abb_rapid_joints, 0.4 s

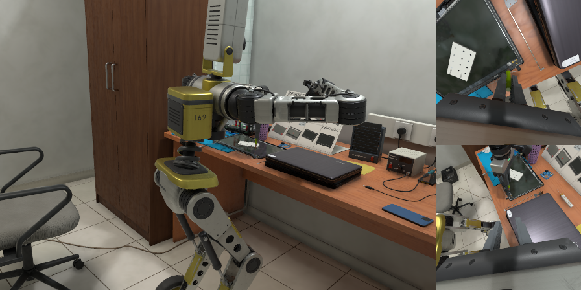R joints 98 54 -90 118 -60 54 -32, 379 -55 997, 0 71 -71, 100 0 0, 30. L joints 83 53 -87 115 -95 91 -149, 394 208 858, -1 2 -100, -52 -85 -2, 10. Torso joints 342. Base. Camera -632 -1185 1320, 48 83 -29, 87 -49 4
T_ROB_R: MoveAbsJ [98.2,54.3,-89.7,118.5,-60.1,54.0,-32.3], vmax, fine, tool0;
T_ROB_R: g_MoveTo 29.9;
T_ROB_L: MoveAbsJ [82.6,53.0,-86.9,115.1,-95.4,90.7,-149.4], vmax, fine, tool0;
T_ROB_L: g_MoveTo 10.2;
Set_torso [342.1];
Set_base [0.0,0.0,0.0];

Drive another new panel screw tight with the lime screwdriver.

T_ROB_R: MoveAbsJ [98.6,54.2,-89.4,118.3,-59.7,54.4,-32.1], vmax, fine, tool0;
T_ROB_L: MoveAbsJ [85.4,52.8,-90.1,115.1,-94.3,89.5,-167.1], vmax, fine, tool0;
T_ROB_L: g_MoveTo 0.2;
Set_torso [338.5];
